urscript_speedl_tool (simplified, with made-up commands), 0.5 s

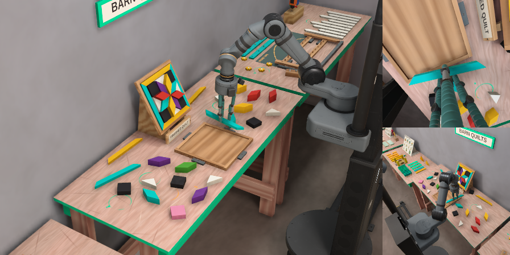R 151 1299 2040, -3 100 -2, -98 -2 21, 35. Base. Camera 1377, 0 55 83, 100 0 0

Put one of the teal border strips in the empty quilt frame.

speedl(in_tool([0.054, -0.030, 0.051, 0.02, 0.01, -0.32]), a=5)
rq_move(197)
set_base([0.000, 0.000, 0.000])
